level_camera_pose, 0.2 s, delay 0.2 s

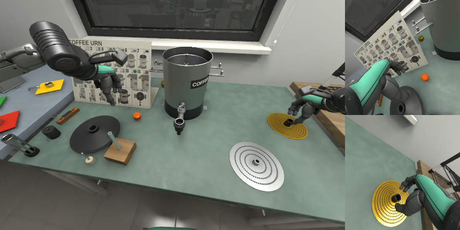R 497 377 344, 2 100 3, 40 -3 91, 40, tips 15 19 124, 23 74 125, 6 74 125, -10 40 66, -21 40 59. L -207 267 353, -2 100 3, 9 3 -100, 54, tips 15 -12 124, 24 -81 125, 6 -81 125, -10 -40 66, -21 -39 60. Base. Head 2 30. Camera 1170, -1 72 69, 100 1 0
R624594336502600503540497591040t500500500i500500500m500500500r500500500l500500500 L448567338498600503509503400054t500500500i500500500m500500500r500500500l500500500 B500500500 E500500

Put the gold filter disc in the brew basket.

R625598336502600502540498591036t500505500i500499500m500498500
